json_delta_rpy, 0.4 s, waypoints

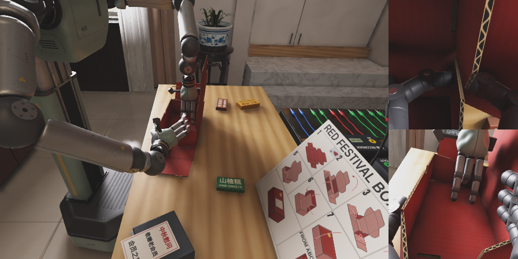R 434 -101 86, 1 100 -4, 95 0 31, 105, tips 0 -62 145, 23 61 147, 0 61 147, -23 62 147. L 478 109 21, 5 8 -100, 0 100 8, 0, tips 0 11 128, 23 -83 143, 0 -5 130, -23 -80 144. Base. Camera 619 -817 586, -10 81 -58, 99 15 3

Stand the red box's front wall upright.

{"right": {"position": {"x": 0.5, "y": -1.3, "z": -6.8}, "rotation": {"roll": 0.3, "pitch": 1.8, "yaw": 0.3}, "grip": 0.78, "thumb": {"thumb_x": 0.0, "thumb_y": 5.8, "thumb_z": 1.0}, "index": {"index_x": 0.0, "index_y": -1.8, "index_z": 0.1}, "middle": {"middle_x": 0.0, "middle_y": -2.5, "middle_z": 0.0}, "ring": {"ring_x": 0.0, "ring_y": -2.7, "ring_z": 0.9}}, "left": {"position": {"x": -4.9, "y": 3.3, "z": -5.4}, "rotation": {"roll": 2.4, "pitch": 0.1, "yaw": -0.4}, "grip": 0.01, "thumb": {"thumb_x": 0.0, "thumb_y": 1.0, "thumb_z": 0.0}, "index": {"index_x": 0.0, "index_y": 0.0, "index_z": 0.9}, "middle": {"middle_x": 0.0, "middle_y": -1.0, "middle_z": 0.1}, "ring": {"ring_x": 0.0, "ring_y": 0.0, "ring_z": -0.1}}}
